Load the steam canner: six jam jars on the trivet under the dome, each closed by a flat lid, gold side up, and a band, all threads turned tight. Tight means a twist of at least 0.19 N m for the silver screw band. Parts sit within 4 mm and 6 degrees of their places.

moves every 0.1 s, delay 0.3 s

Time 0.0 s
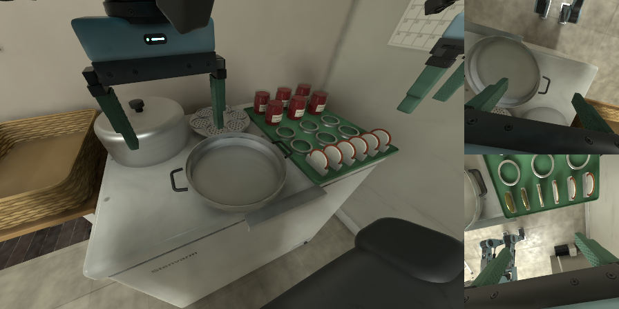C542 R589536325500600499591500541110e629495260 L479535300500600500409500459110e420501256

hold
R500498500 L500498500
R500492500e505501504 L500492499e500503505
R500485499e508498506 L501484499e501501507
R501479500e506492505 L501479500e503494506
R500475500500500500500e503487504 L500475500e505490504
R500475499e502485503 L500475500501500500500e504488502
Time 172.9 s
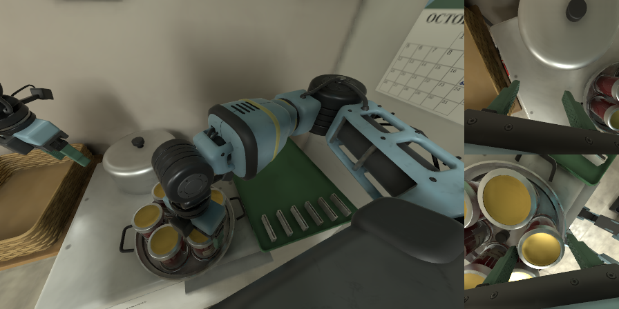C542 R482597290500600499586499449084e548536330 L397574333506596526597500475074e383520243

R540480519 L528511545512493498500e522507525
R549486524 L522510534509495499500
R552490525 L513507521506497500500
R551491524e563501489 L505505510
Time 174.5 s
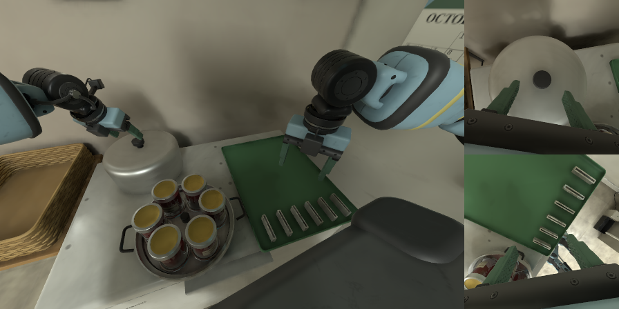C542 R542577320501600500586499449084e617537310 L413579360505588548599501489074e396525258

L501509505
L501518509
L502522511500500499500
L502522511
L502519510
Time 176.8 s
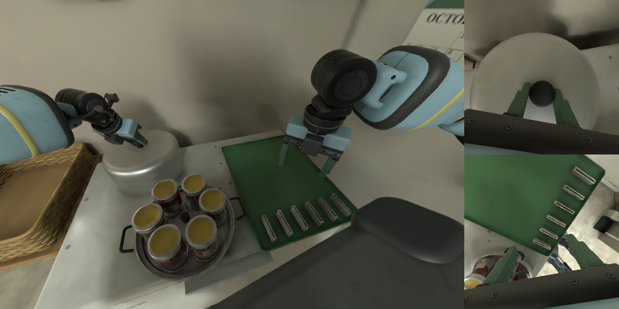C542 R542577320501600500586499449084e617537310 L415588365506588547599500489039e401531264

L515452482e498467486
L517453481
L518454479
L519457477
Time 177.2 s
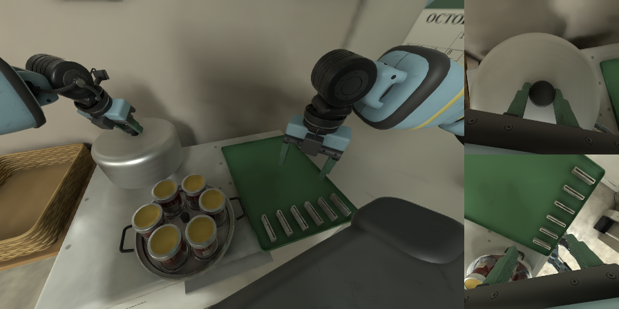C542 R542577320501600500586499449084e617537310 L421568358506588548599500489039e399518258

L522460474
L526466470
L528474467
L531485464e499479481
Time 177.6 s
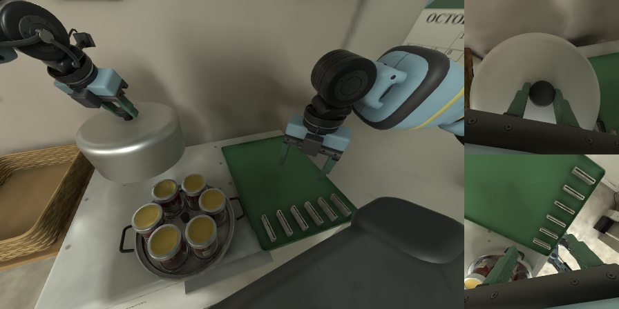C542 R542577320501600500586499449084e617537310 L430550348506588548599500489039e399506251

L532495461e499481481
L533504460e496490486
L533509461e494500493
L532513462e493506498
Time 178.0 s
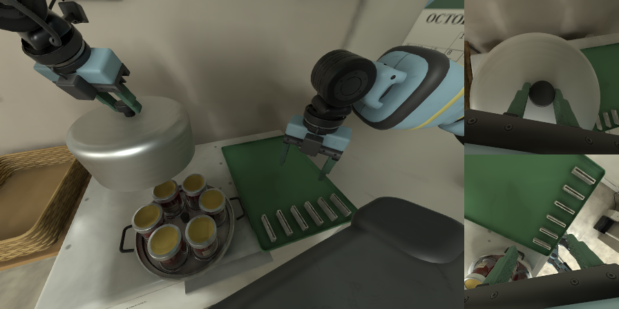C542 R542577320501600500586499449084e617537310 L443543332505588548599500489039e398497242

L532516463
R500500500 L531518464e500502503
L529519466499501499500e500506507
L519522477
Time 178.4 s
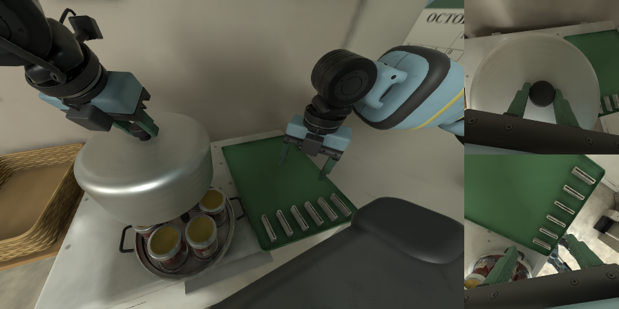C542 R542577320501600500586499449084e617537310 L458549315505588548599500489039e396497240

L509524489
L503525497500500500500
L501526499
L500527499
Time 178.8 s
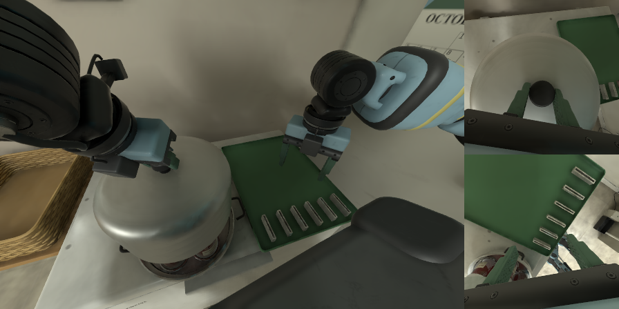C542 R542577320501600500586499449084e617537310 L466559305506588548599500488039e396500243

L499526499
L500523499e501508507
L500518499e503506506
L500509499e501503503
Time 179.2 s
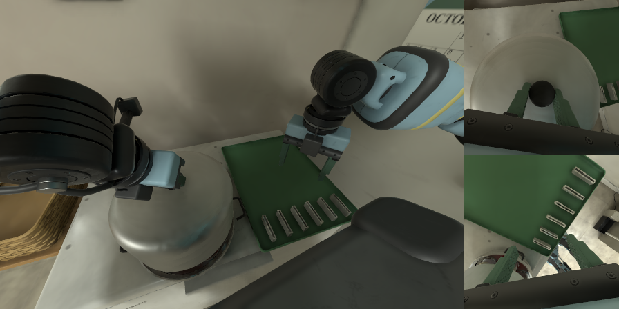C542 R542577320501600500586499449084e617537310 L466571305506588548599500489039e396505247

Le500500500
L500499500
hold
L500499500
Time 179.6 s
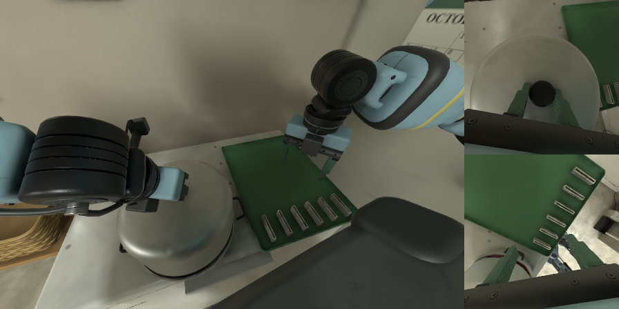C542 R542577320501600500586499449084e617537310 L466576305506588548599500489039e396506249

L500504499
L500509499
L500512499
L500511500
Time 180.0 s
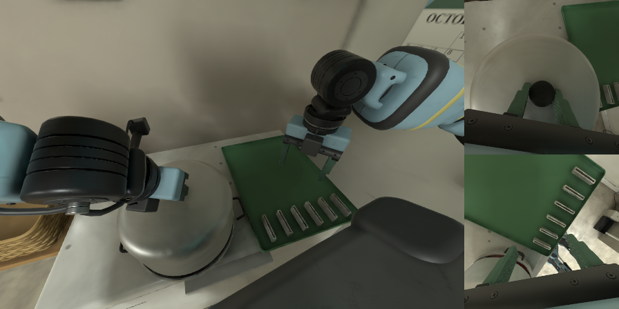C542 R542577320501600500586499449084e617537310 L466577305506588548599500489039e396507249

L500509500
L500506499
hold
L500502499
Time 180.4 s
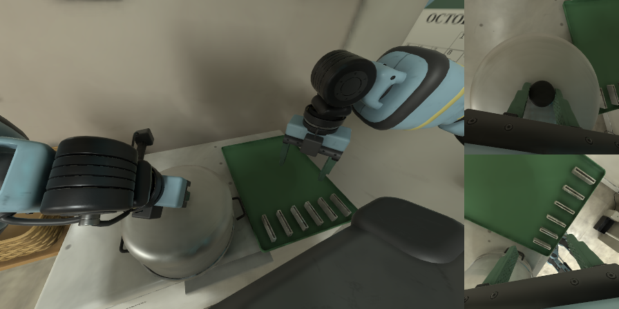C542 R542577320501600500586499449084e617537310 L466583305506588548599500489039e396510251

hold
hold
L500499500500500500500
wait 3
L500501500500500500535
hold
L500493500499500499500
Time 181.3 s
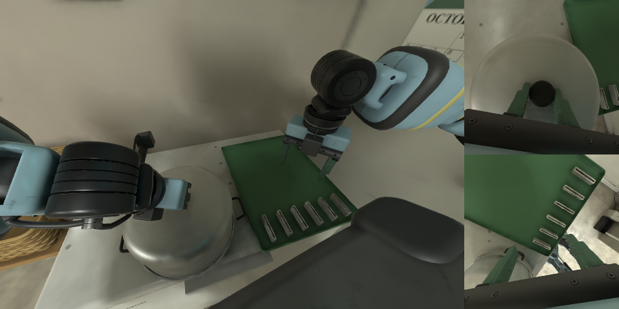C542 R542577320501600500586499449084e617537310 L466583305505588548599500489039e396510251

L499481499
L489473493
L478471485
L464477475e469493457
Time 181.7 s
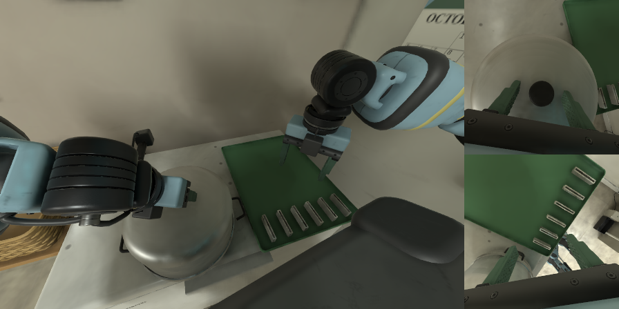C542 R542577320501600500586499449084e617537310 L466579305506588547599499489074e396509250

L454485468e463501447
L451490466e462510442
L453492468e466516442
L464493475
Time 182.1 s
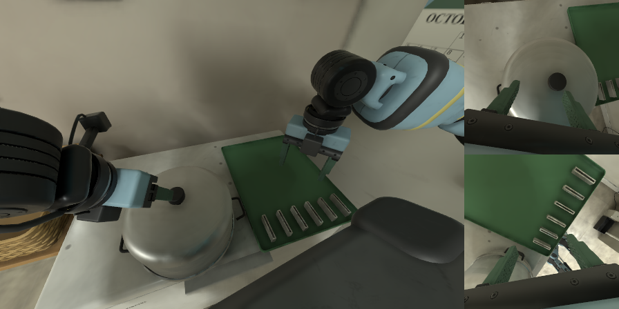C542 R542577320501600500586499449084e617537310 L452569295506588548599499489074e383506232

L477496484
L489499493e493510487
L497500498e498505498
hold
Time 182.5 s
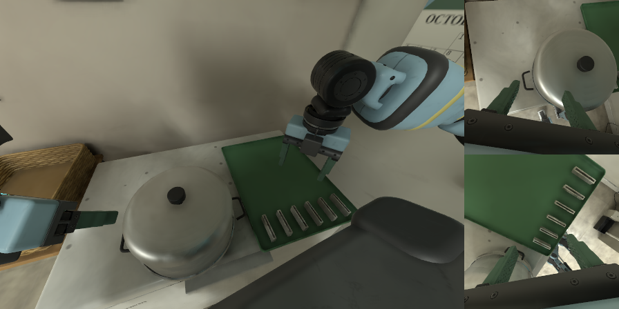C542 R542577320501600500586499449084e617537310 L436566284507588548599499488074e372513212

hold
hold
hold
hold
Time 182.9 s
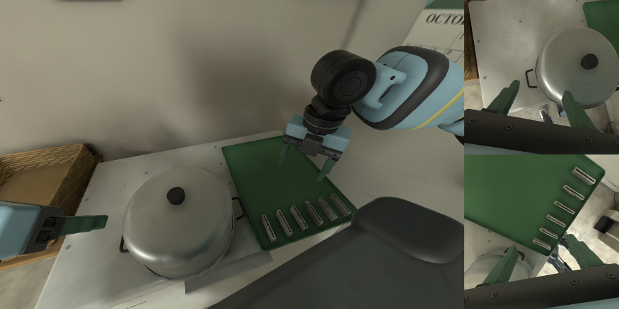C542 R542577320501600500586499449084e617537310 L435566283506588547599499488074e371514211

hold
hold
hold
hold
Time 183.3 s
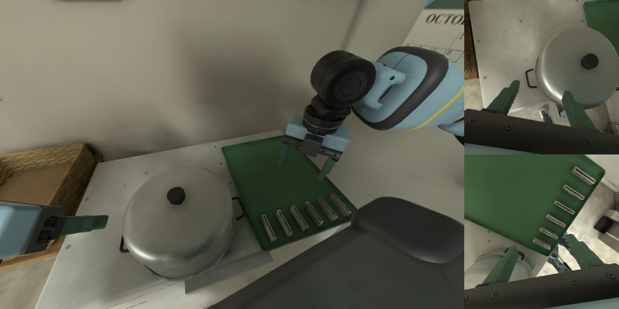C542 R542577320501600500586499449084e617537310 L435566283506588547599499489074e371514211

hold
hold
hold
hold
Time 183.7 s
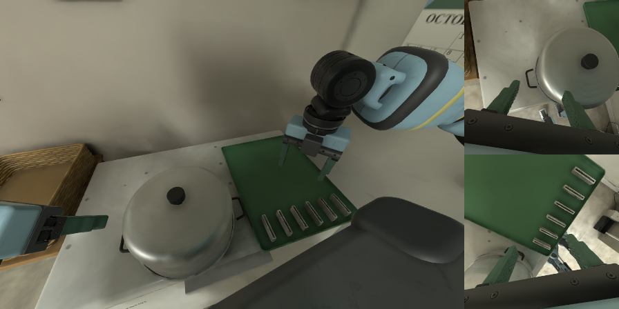C542 R542577320501600500586499449084e617537310 L435566283506588547599499489074e371514211

done
